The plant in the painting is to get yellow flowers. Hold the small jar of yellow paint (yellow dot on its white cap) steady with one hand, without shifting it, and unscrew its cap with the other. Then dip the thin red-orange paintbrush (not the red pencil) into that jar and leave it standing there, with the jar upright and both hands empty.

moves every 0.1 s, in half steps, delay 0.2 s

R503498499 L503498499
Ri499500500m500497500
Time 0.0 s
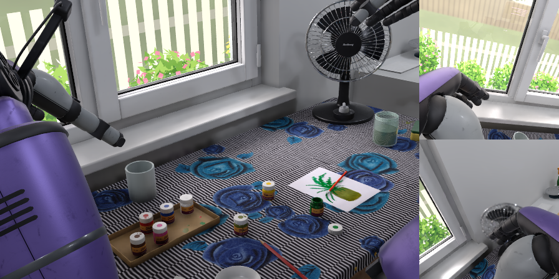C523 R589554554427565521530503595168t526482716i537682718m507683719r478684713l451681680e733554548 L433576447538565566580513441168t526518716i537318718m507317719r478316713l451319680e488625321

Ri496500500m500466497r500482502l500496502
R501498496i493500499m501424474r501428488l503461511
Ri492500499m503409433r503399448l510408492
Ri494501499m503439428r504420408l513398442
Rm503477453r504466430l508441422
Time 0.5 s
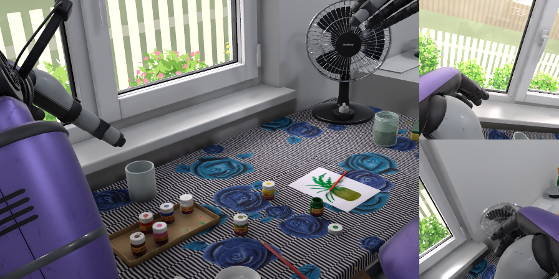C523 R589554554427565520530503595133t526481716i529682718m508599684r479603693l455626690e733554548 L433576447538565566580513441168t526518716i537318718m507317719r478316713l451319680e488625321

Ri499500500m501495483l502487443
Rm500499490l500501481
Rm500500492r500500496l501500496
Rr500500496l501500497 Li499500500m500502500
Rr500500496 Li497500500m500526499r500514502l500503501
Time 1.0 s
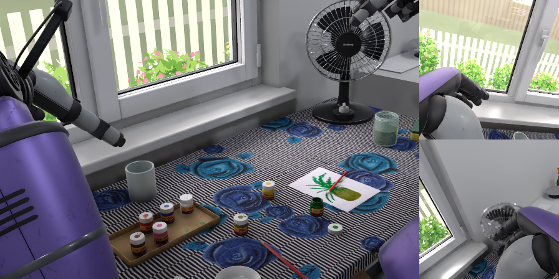C523 R589554554427565521530503595122t526481716i526683717m511576633r483569623l463567609e733554548 L433576447538565566580513441168t526518716i537318718m507317719r478316713l451319680e488625321

Rr500500497 Li493500500m500570477r500565492l503535511
Rr500501498l500501498 Li492500499m502591438r503606446l509588496
Rr500501498 Li494500499m504568420r505585413l512603448
Rr500501498l500501499 Lm503528443r503535422l507562419
Rr500501499 L501498498r501504463l502517440
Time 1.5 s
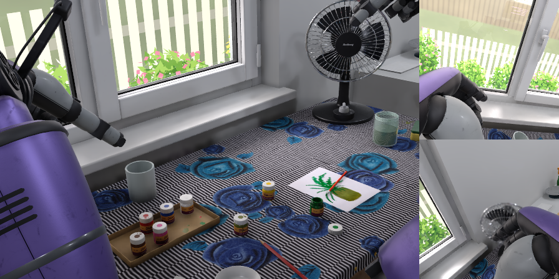C523 R589554554427565521530503595122t526481716i526683717m511576630r483569617l463568605e733554548 L433576447539565565580512441122t526519716i528322719m509418655r481426655l460416668e488625321

Rr500501499 Lm500501494l501500479
Lr500500497l501500496
Rt500502501i500491502 Lt500498501i499502500m500500499r500499497l501498495
R498504495500498500500t500510501i500482502 L511502504501506503500t500490501i499510500
R492512493500494500500t500514501i500483501 L523510513502512507500t500487501i500508499
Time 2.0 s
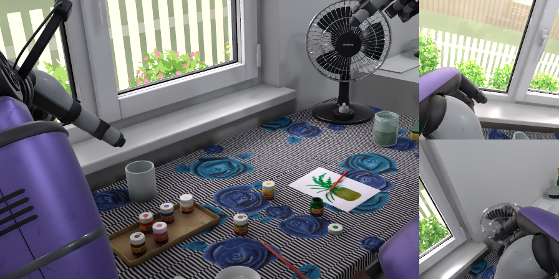C523 R589554554427565521530503595122t526481716i526682717m511576630r483570616l463568605e733554548 L433576447538565566580513441118t526519716i527324720m510424631r482430617l462433609e488625321

R486524491500490500500t500513501i500488500 L536520524502518511500t500487501i500505498
R482532487503486499500i500488500 L545524532505522515500i500509499
R477540481503484499500i500487500 L549524534506526517500i500512500
R472548479500480500500t500504498i500488500 L549526534504526517500t500496498i500513500
R468554477500478500500t500510500i500488500e520526488 L549528534504526517500t500490500i500513500e511506528
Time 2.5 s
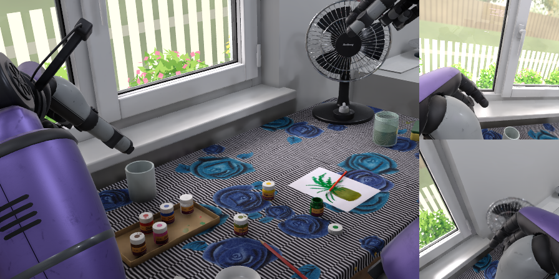C523 R584562551426566514520502598091t527498718i527652719m511576630r483570616l463568605e736558546 L443582454542569559564523427092t527502718i526344719m511424630r482429615l463431605e490627322

R470556478502478501500t500512500i500488500e518524487 L553528535505526515500t500488500i500513500
R470556478502478501500t500512500i500488500e513524488 L553526535505526515500t500488500i500512500
R470554478500478500500t500511500i500488500 L551526534505526515500t500489500i500512500
R470556478500478500500t500511500i500488500 L551526534507526515500t500489500i500512500
R468554477502478501500t500511500i500495500 L553526535506526517500t500489500i500512500
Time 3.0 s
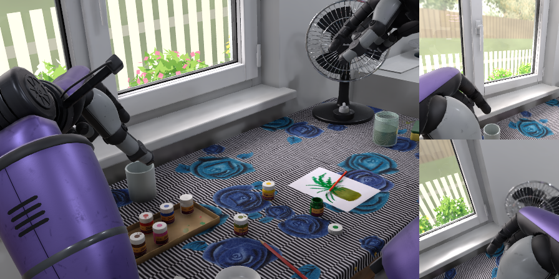C523 R576576545427568500501500600066t527513718i527635719m511576630r483570616l463568605e740562544 L456590463545574550540533415068t527487718i526363719m511424630r482429615l463431605e491628326

R468554477502478501500t500511500i500495500 L553526535504524517500t500489500i500505500
R468556477500478500500t500511500 L553526535505524515500t500489500i500505500
R470556478500480500500t500511500e491524495 L553526535505526515500t500489500
R468554477500480500500t499511500e486522497 L553526535504526517500t500489500
R467554479502480501500t500505499i500492499m500500499r500500499l500500499e482524497 L553526535504526517500t500495499i500507499m500500499l501500499
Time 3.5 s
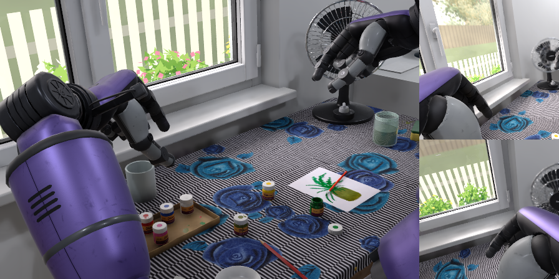C523 R566592539430570485478500598043t527531718i527625719m511576630r483570616l463568605e742568542 L470598473545580541511541409043t527469718i527375719m511424630r482429615l463431605e491627332

R467556479502480501500t500502500i499499500m500500501r499500500 L553526535505526515500t500498500i500501500m500499500
R468556477502480501500t500502500m500500501l501500500 L553526535505526515500t500493499i500505499m500500499
R468554477500480500500 L553524535504526517500t500497500i499498500m500500501e507488554
R468554477500480500500 L556524534504524517500
R465554478503480499500 L555526536504526517500
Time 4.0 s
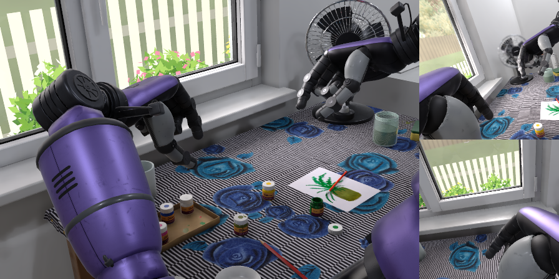C523 R556608532436571471458500591034t526539718i527623719m511576630r482570615l463568604e740572541 L484607482541585532479543412030t526458717i527380719m511424629r482429615l463431604e491624341

R465556478503482499500r501500500 L553528535504526517500
R465554478502482501500e455516504 L553526535504526517500
R468552477502482501500 L556526534506526517500
R471548480503484499500 L556524534506524517500
R474542484503486499500 L554524533505524515500
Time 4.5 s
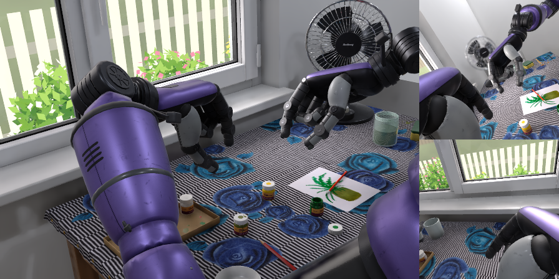C523 R546626525446573457438500578033t526540717i526623720m511576630r483570616l463568604e730576542 L500617493533591524447539425031t527458717i527378719m511424630r482429615l463431604e492620356

R478534485502488501500 L550522532505524515500
R485524490502492501500 L542518525504520512500
R490514492 L530512516503512510500
R496504494502500501500 L515504506502504505500
L506498500502500501500
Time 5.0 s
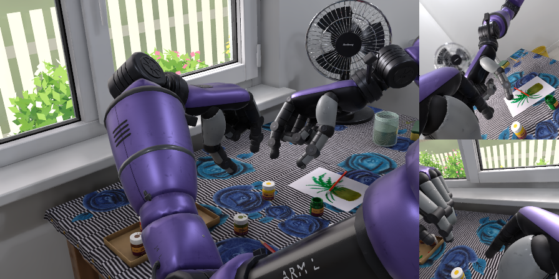C523 R541635521452574452429500571033t526540717i526623720m511576630r483570616l463568604e724577543 L511623501526594521428533438031t527458717i527378719m511424630r482429615l463431604e494616366

R501498498 L501496498
hold
hold
hold
R501498496
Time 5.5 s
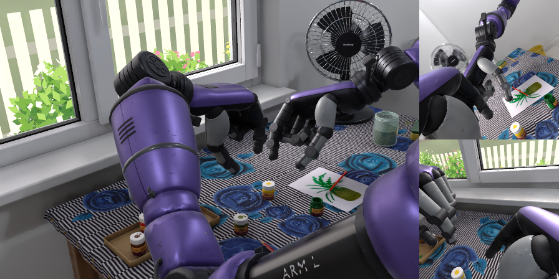C523 R540635521452574452429499571033t526540717i526623720m511576630r483570616l463568604e723578542 L512624502525595521427532439031t527458717i527378719m511424630r482429615l463431604e494616367

R502498494 L501496496
hold
hold
hold
R490506486497500501500 L505498498500502500500
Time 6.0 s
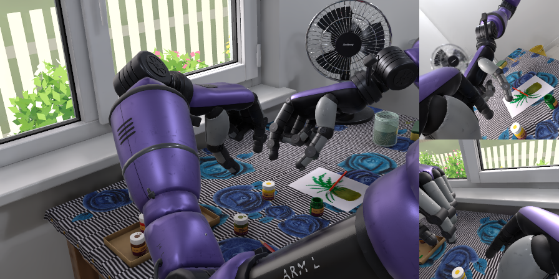C523 R540635521452574453429499571033t526540717i526623720m511576630r483570616l463568604e723578542 L512623501525595521427532439031t527458717i527378719m511424630r482429615l463431604e494616367

R477514470495500502500 L510496495
R464524454494500504500e448536491 L513496494499504502500
R459528450496502505500e447544486 L515496493497504503500e488480515
R462532453496502505500 L517494494497504503500e479476511
R468534460496502505500 L518492492499506504500e481476510
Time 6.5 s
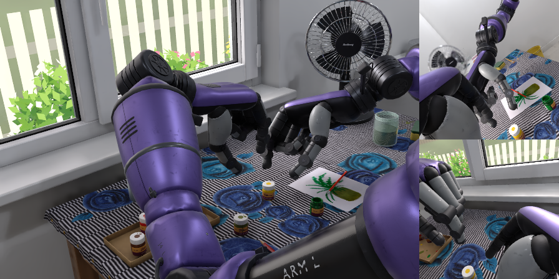C523 R533640512451571449429501570033t526540717i526623720m511576630r483570616l463568604e716584540 L514623500524595519426531441031t527458717i527378719m511424630r482429615l463431604e493615367

R477534470 L516494491499506502500e491482514
R486530482 L513494494497504501500
R494524489 L510496495
R500516496 L508496497500502500500
hold
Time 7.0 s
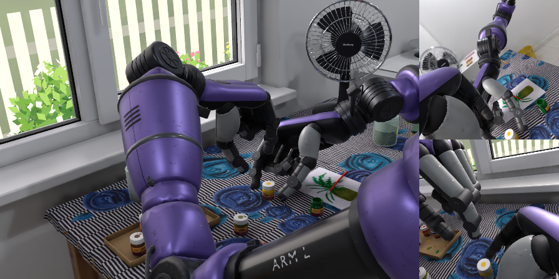C523 R527648505449569448429501570033t526540717i526623720m511576630r483570616l463568604e711593536 L518622499522596516422527443031t527458717i527378719m511424630r482429615l463431604e490612367

R501502498 L503498499
R501502498
hold
Rt499499500 L501500498
R501498498 L504510500499502502500
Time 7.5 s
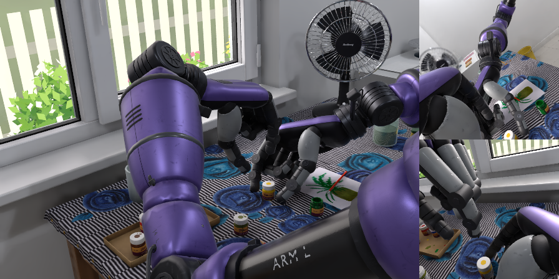C523 R527649505449569448429501571033t527540718i527623719m511576630r483570616l463568604e711594536 L519622499522596516422528444031t527458717i527378719m511424630r482429615l463431604e490612367

R501496498i499501500 L507522503497504503500
L507524505497504503500
R501494498 L505520504497504503500
R501494496 L503510499
L503500499
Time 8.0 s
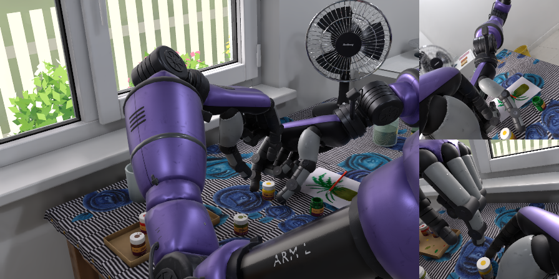C523 R527649505449569448429501571034t526540717i526624719m511576630r483570616l463568604e711594536 L520628500521597513420525446031t527458717i527378719m511424630r482429615l463431604e491612369

hold
hold
Rt500505500i500495500
hold
Rt500505500i500494500 L501498498
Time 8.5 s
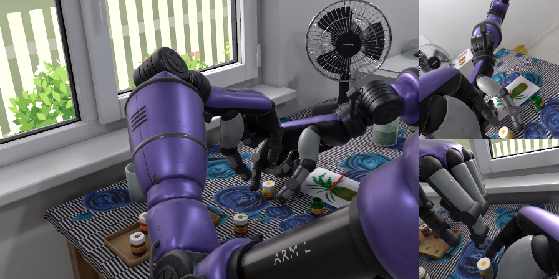C523 R527648505449569448429501571034t526540717i526624720m511576630r483570616l463568604e711594536 L520628500521597513420524446031t527458717i527378719m511424630r482429615l463431604e491612369

Rt500504500i500494500
Rt500504500i500494500
Rt500504500i500494500
Rt500503500i500494499
Rt500503500i501494499m499501500r499500500
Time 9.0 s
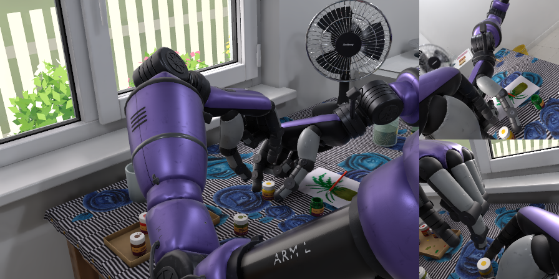C523 R527648505449569448429501571021t526548717i527615720m511576630r483570616l463568604e711594536 L520628500521597513420524446031t527458717i527378719m511424630r482429615l463431604e491612369

Rt500504500i501495500
Rt500504500m499500500
Rt500504500i501496500
Rt500504500i501495500
Rt500504500m499500500
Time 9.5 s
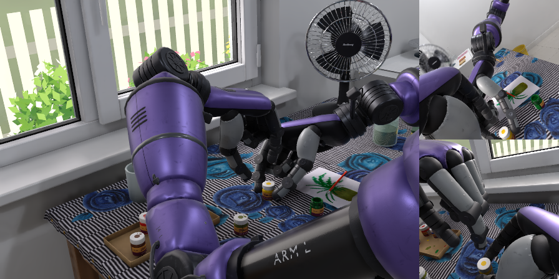C523 R527648505449569448429501571011t527554718i529607720m510576630r482570616l463568604e711594536 L520628500521597513420524446031t527458717i527378719m511424630r482429615l463431604e491612369

Rt500506498i500494498m500500499r500500499l500500499
Rt501519494i502482493m500500495r500501496l500501496
Rt503532489i505470488m501499494r500500495l501501495
Rt504535488i505467487m501500494r500500495l502501496
Rm501500494r500501495l501501496
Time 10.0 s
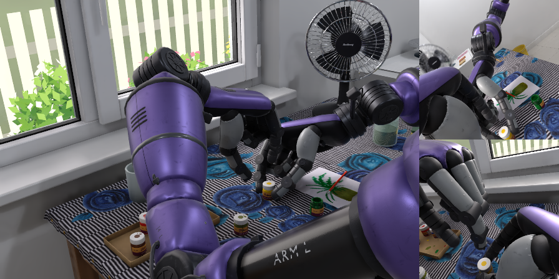C523 R527648505449569448429501571007t526557717i529603719m510576627r482570613l462569602e711594536 L520628500521597513420524446031t527458717i527378719m511424630r482429615l463431604e491612369

Ri502467486m501500495r500501495l501501496
Rm500500495r500501495l500501496
Rt507533488m500500495r500501495l500501496
Ri501467486m500500495r500501495l500501496 L503500499
R501500498t507530490i501469488m500501495r500501495l500501496 L506514502499502504500
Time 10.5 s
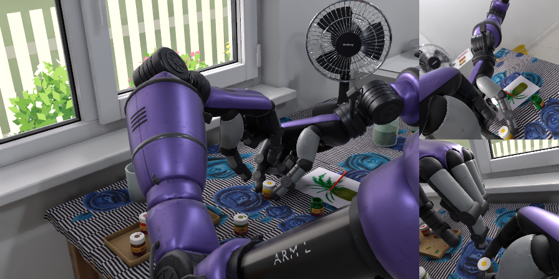C523 R527648505449569448429501571005t525558716i532603719m511576617r483571605l463571595e711594536 L520628500521597513420524446031t527458717i527378719m511424630r482429615l463431604e491612369

R501502498t506524493i501475491m500501495r500501495l500501496 L510530506496504509500
R501504496t505518495i501481494m500501495r499501496l500501496 L514540508496504511500
R501504496t504515496i501483495m500502497r499502498l500502498 L516542508496502511500e497482520
Rt504520494i503480493r499503499 L514538508496500511500e486476514
R503506497t504524493i504476492r499503500l501500501 L510530506496500509500e492482514
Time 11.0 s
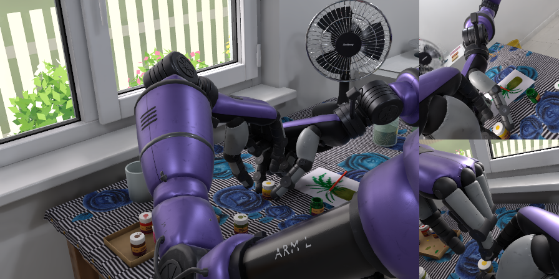C523 R527648505449569448429501571008t527557717i528604719m511578609r483572597l461573588e711594536 L521636501515598509417517447031t527458717i527378719m511424630r482429615l463431604e492611371

R503508497t503528491i504473490m500500501 L507524503e502496511
Rt503531489i504470488 L506516500
Rt504535488i505467487 L503508499
Ri506467487 Lr500500501
hold
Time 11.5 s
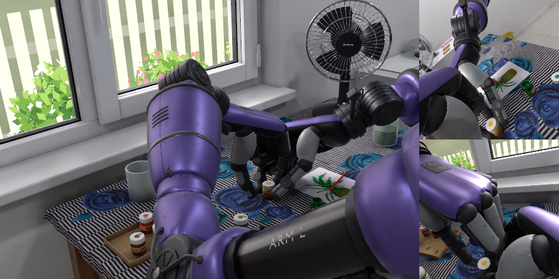C523 R527649505448568448429500571008t528557717i528603719m511579609r482575597l461574589e711594536 L523644503510599506416511447031t527458717i527378719m511424630r482429615l463431604e490609372

hold
L501498498
hold
Lt500496500i500503500
hold
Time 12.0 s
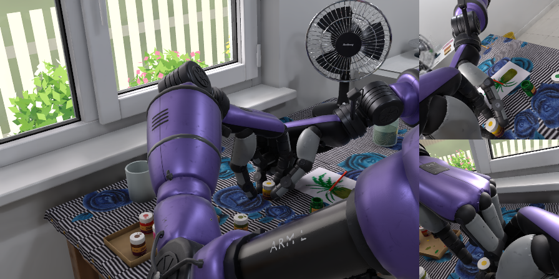C523 R527649505448568448429500571008t528557717i528603719m511579609r482575597l461574589e711594536 L523644503510599507416512447031t527458717i527378719m511424630r482430616l463431604e491610371

Lt500496500i500504500
Rt503534488r500501500 Lt499497500i499504500
Lt499497500i499499500
hold
Lt500497501i500499500
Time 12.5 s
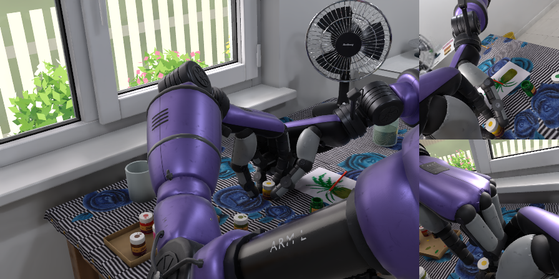C523 R527649505448568448429500571008t528557717i528603719m511579609r482575598l461574589e711594536 L523644503510599507416512447025t526453717i526380720m511424630r482430616l463431604e491610371

hold
Lt500496500
Lt500495500
Lt500495500
Lt500496500
